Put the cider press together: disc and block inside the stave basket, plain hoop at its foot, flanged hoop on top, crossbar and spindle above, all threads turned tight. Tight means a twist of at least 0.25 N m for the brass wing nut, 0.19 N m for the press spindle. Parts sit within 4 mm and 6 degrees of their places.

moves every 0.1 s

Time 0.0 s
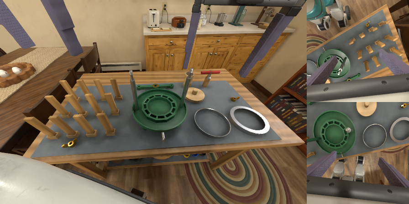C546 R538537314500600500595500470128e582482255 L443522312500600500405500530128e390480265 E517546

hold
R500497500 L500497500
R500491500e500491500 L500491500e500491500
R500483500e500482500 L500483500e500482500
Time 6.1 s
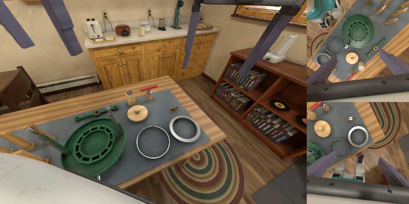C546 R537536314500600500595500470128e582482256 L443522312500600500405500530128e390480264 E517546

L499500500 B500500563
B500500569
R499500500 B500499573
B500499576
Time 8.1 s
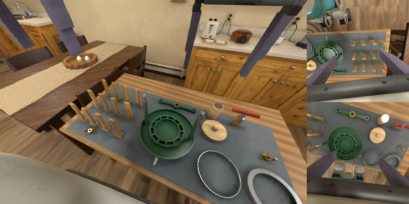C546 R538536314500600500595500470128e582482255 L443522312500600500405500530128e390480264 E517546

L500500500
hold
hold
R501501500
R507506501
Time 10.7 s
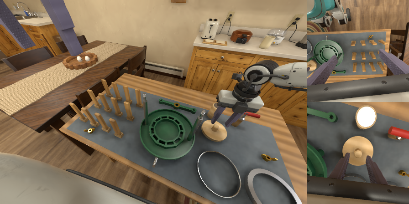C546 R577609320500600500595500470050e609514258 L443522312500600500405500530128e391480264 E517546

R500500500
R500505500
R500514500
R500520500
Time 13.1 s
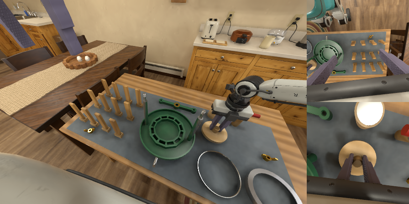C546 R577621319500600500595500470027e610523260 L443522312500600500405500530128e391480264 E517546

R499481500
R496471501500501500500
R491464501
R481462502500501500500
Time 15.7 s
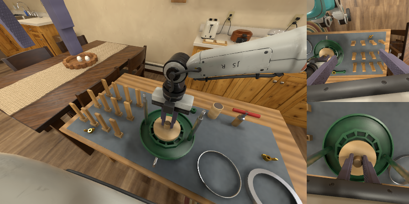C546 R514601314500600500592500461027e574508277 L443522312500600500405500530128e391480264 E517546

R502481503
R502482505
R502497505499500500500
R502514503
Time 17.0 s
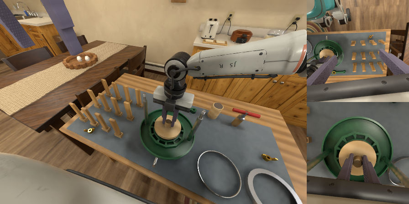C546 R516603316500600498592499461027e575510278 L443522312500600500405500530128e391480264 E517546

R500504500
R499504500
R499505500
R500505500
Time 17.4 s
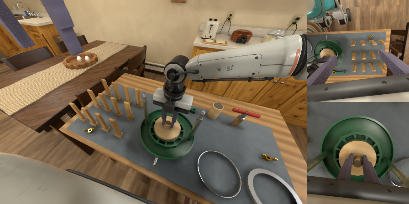C546 R515605316500600498592499460027e574511278 L443522312500600500405500530128e391480264 E517546

R500504500
R500504500500500501515e499498500
Re499498500
hold
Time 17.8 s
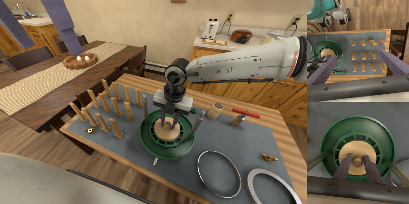C546 R515607316499600498592500460042e574511278 L443522312500600500405500530128e391480265 E517546

R500501500
hold
hold
R500491500
R501480500
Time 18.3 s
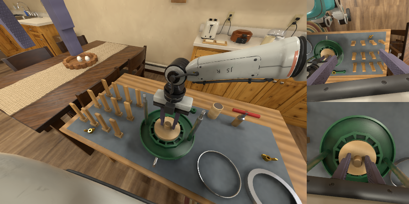C546 R515605316499600498592500460042e574511278 L443522312500600500405500530128e391480264 E517546

R505471501501503499500
R511469504500507499500
R527478512500511500500
R541490518500514500500
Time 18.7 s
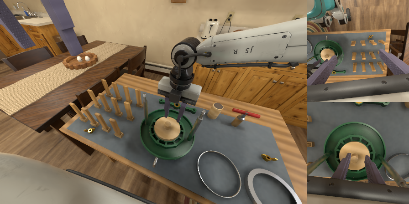C546 R522593319500600499588500452042e579506275 L443522312500600500405500530128e391480265 E517546

R548499520500515500500
R549504521500515500534e521504492
R549506521500515500500
R549506521500515499500
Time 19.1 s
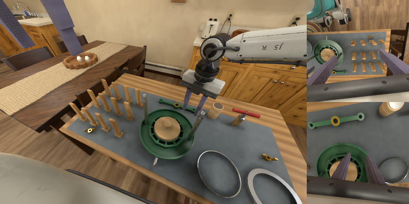C546 R543594328499600499574500433054e589508271 L443522312500600500405500530128e391480264 E517546

R550506520500515499500
R549506521501515499500
R549506521501515499500
R548506521501515499500
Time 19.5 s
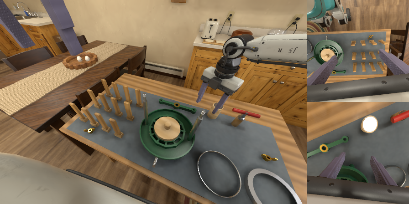C546 R565597337499600499556500417076e594513270 L443522312500600500405500530128e391480264 E517546

R545505519501513499500
R540505517500512500500
R532504514500510500500e496508505
R523503510501507499500e496504505
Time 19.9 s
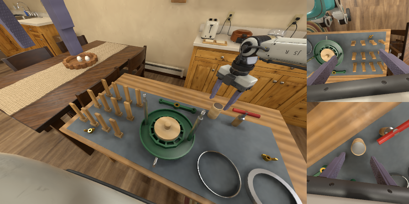C546 R583599344499600499540500408076e595518271 L443522312500600500405500530128e391480264 E517546

R512501506501504499500
hold
hold
hold
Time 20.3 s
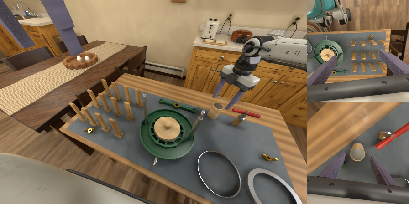C546 R586599345500600500537500407076e594519272 L443522312500600500405500530128e391480264 E517546

R500509501
R501520501
R500526501
R500526500
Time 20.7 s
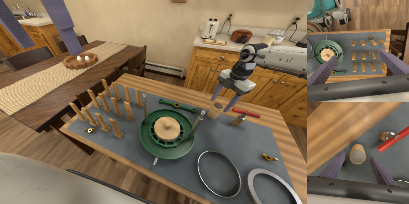C546 R586607346500600500537500407076e594523273 L443522312500600500405500530128e391480264 E517546

R500522500
R500516500
R500508500
hold
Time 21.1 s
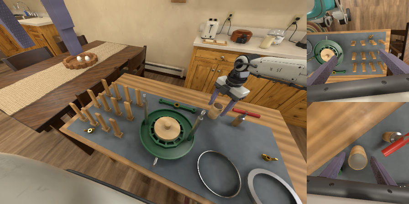C546 R586614346500600500537500407076e594527274 L443522312500600500405500530128e391480264 E517546

hold
R500500500500500500460
R500500500500500500460
R500500500500500500460
R500500500500500500460
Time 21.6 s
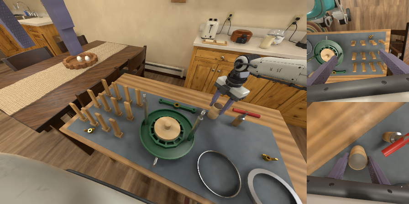C546 R586614346500600500537500407051e594527274 L443522312500600500405500530128e391480264 E517546

R500500500500500500460
R500500500500500500490
R500500500500500500490
R500500500500500500490
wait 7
R500491500
R499482500
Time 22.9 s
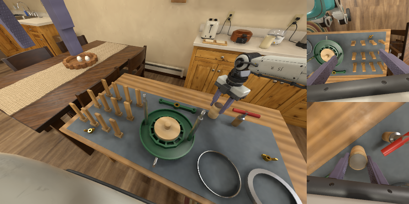C546 R586611346500600500537500407051e594526273 L443522312500600500405500530128e391480264 E517546

R495473498
R489469495
R479468490
R469470486
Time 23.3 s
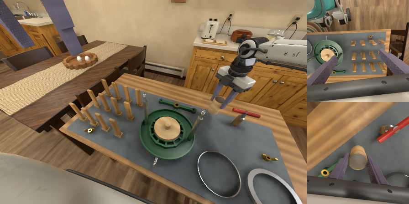C546 R579598343500600500537500407051e595518271 L443522312500600500405500530128e391480264 E517546

R462474483e496474493
R459478481
R457481480
R457483481
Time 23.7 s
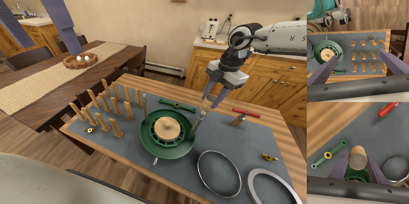C546 R561589334500600500537500407051e593507268 L443522312500600500405500530128e391480264 E517546

R456484481
R456484481
R457484480
R457484480e482482499
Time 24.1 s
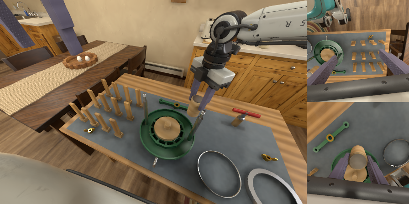C546 R541582326500600500537500407051e588500268 L443522312500600500405500530128e391480264 E517546

R456483481
R457484481
R458487481
R460491482
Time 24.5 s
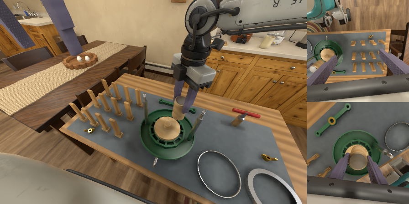C546 R522576318500600500537500407051e578494268 L443522312500600500405500530128e391480264 E517546

R468503486
R479515490
R490519495
R497517499e496503503
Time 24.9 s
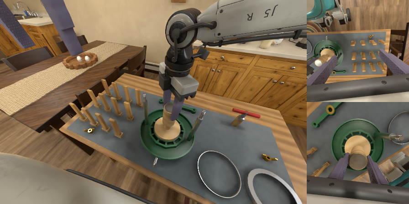C546 R514582314500600500537500407051e573494270 L443522312500600500405500530128e391480264 E517546

R500510500e498501501
hold
hold
hold
R500502501
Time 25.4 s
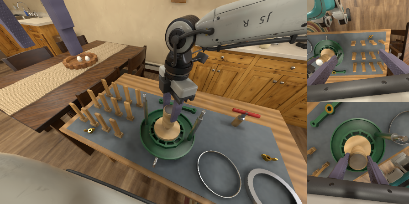C546 R514583314500600500537500407051e572495270 L443522312500600500405500530128e391480264 E517546

R500504501
R500505501
R500505500
R500505500
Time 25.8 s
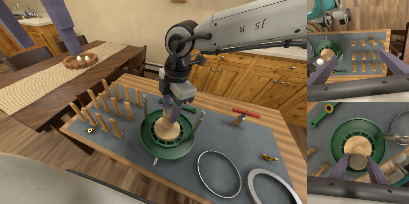C546 R514586314500600500537500407051e572496271 L443522312500600500405500530128e391480264 E517546

R500505500
R500505500
R500505500
R500505500
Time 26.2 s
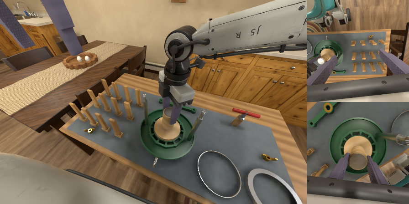C546 R514588314500600500537500407051e572497272 L443522312500600500405500530128e391480264 E517546

R500505500
R500505500
R500505500
R500505500
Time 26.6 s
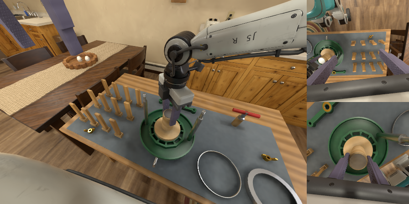C546 R514590314500600500537500407051e572498272 L443522312500600500405500530128e391480264 E517546

R500505500
R500505500
R500505499500500500513
hold
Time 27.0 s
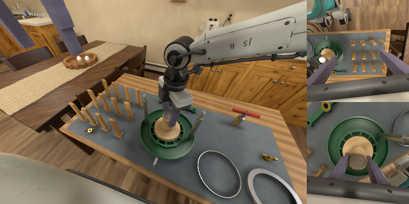C546 R514593314500600500537500407051e572499273 L443522312500600500405500530128e391480264 E517546

R500501500
hold
hold
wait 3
R500491500
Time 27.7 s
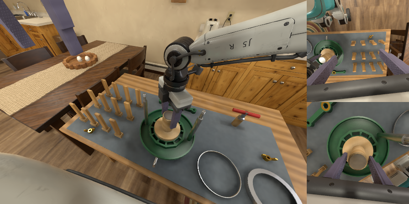C546 R514593314500600500537500407064e572499273 L443522312500600500405500530128e391480264 E517546

R500480500
R501471498
R503468494
R511475480e514481482
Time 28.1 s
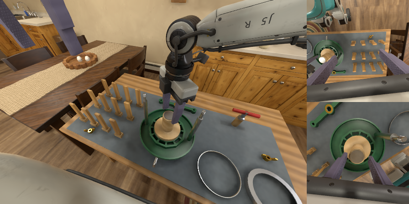C546 R515581313500600500537500407064e573494270 L443522312500600500405500530128e391480264 E517546

R520486464
R525497457
R527505456500500500462
R530509458
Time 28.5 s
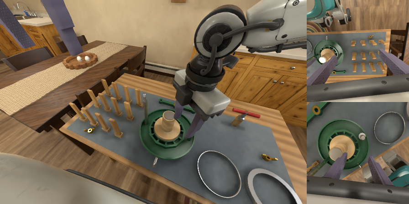C546 R525579296500600501537501407064e586487258 L443522312500600500405500530128e391480264 E517546

R533509463e531497473
R539510480e531503477
R544513498e531512483
R542522510e525518492
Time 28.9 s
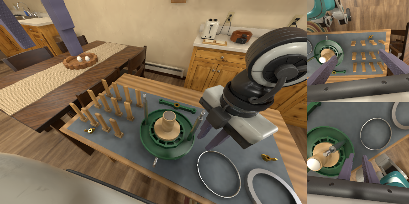C546 R542584287499600501537501407026e601489248 L443522312500600500405500530128e391480265 E517546

R536532513499500499500e517520501
R526541511e510521509
R517546508e509527514
R511545506e509531515
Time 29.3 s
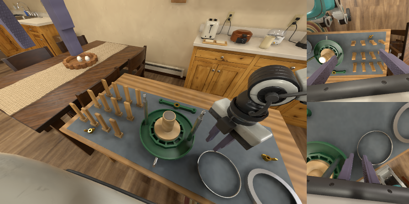C546 R554601291500600500537500407026e608500251 L443522312500600500405500530128e391480264 E517546

R506540503e507531514
R502533501e506528511
R501524501e503520508
R500513501
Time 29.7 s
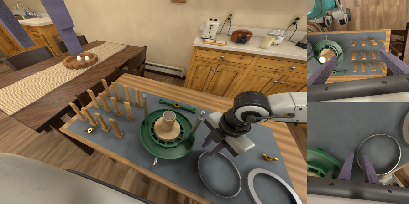C546 R556616292500600500537500407026e610512256 L443522312500600500405500530128e391480264 E517546

hold
hold
hold
R500507500
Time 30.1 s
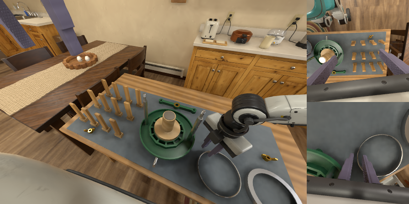C546 R555617292500600500537500407026e610512256 L443522312500600500405500530128e391480264 E517546

R500515500e502514504
R500519500e505521504
R500518500
R500515500
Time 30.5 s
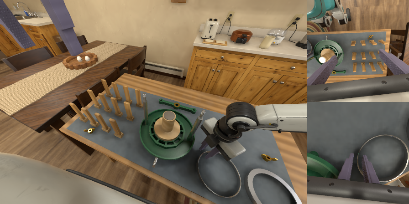C546 R555625292500600500537500407026e611519258 L443522312500600500405500530128e391480264 E517546

R500511500
R500505500
R500502500
hold
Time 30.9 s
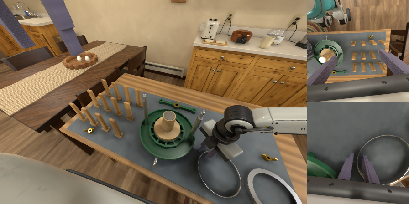C546 R556627292500600500537500407026e611521259 L443522312500600500405500530128e391480264 E517546

R500500500500500500474
hold
hold
hold
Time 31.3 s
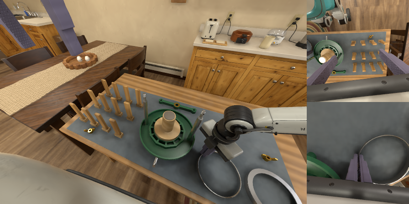C546 R556627292500600500537500407003e611521259 L443522312500600500405500530128e391480264 E517546

hold
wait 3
R500491500
R500480500500502500500
R500469500500504500500
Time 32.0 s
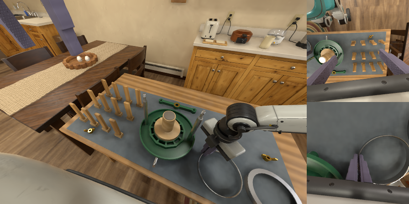C546 R556623292500600501536501407003e611519257 L443522312500600500405500530128e391480264 E517546

R500461500499506500500
R499453500499508500500
R499449500499509500500e499474486
R497447501500509499500
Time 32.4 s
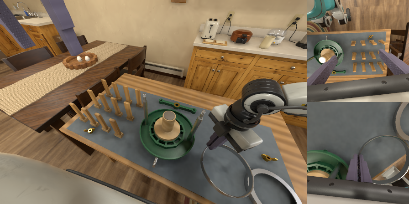C546 R555604292499600500525500403004e613509251 L443522312500600500405500530128e391480264 E517546

R495446502500509499500
R493447502499509500500
R491448503499509500500e490477493
R488448504500509500500e486475495
